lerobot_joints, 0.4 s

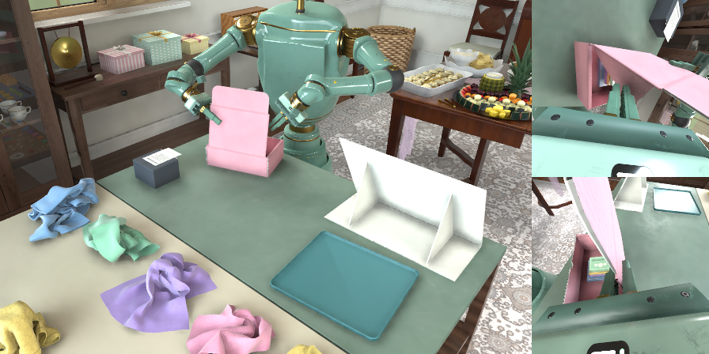R joints 68 30 -47 72 130 -86 -51, 607 -96 959, 5 85 -53, 97 8 22, 8. L joints 89 44 -82 95 122 -64 61, 557 93 955, 12 -66 -74, -4 -75 66, 5. Torso joints 270. Base. Camera 1888 688 1625, -78 -36 -52, -43 90 1
{"right_j1.pos": 68.4, "right_j2.pos": 30.4, "right_j3.pos": -47.1, "right_j4.pos": 72.4, "right_j5.pos": 130.2, "right_j6.pos": -85.9, "right_j7.pos": -51.3, "right_grip.pos": 8, "left_j1.pos": 88.9, "left_j2.pos": 43.6, "left_j3.pos": -81.6, "left_j4.pos": 95.1, "left_j5.pos": 122.5, "left_j6.pos": -64.2, "left_j7.pos": 61.4, "left_grip.pos": 4, "t1.pos": 269.6, "forward.pos": 0.0, "left.pos": 0.0, "turn_left.pos": 0.0}

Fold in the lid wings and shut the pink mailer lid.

{"right_j1.pos": 47.9, "right_j2.pos": 37.5, "right_j3.pos": -37.5, "right_j4.pos": 98.3, "right_j5.pos": 107.6, "right_j6.pos": -63.0, "right_j7.pos": -72.1, "right_grip.pos": 0, "left_j1.pos": 85.2, "left_j2.pos": 47.2, "left_j3.pos": -84.3, "left_j4.pos": 101.8, "left_j5.pos": 116.7, "left_j6.pos": -57.8, "left_j7.pos": 61.2, "left_grip.pos": 7, "t1.pos": 269.7, "forward.pos": 0.1, "left.pos": -0.1, "turn_left.pos": 0.0}
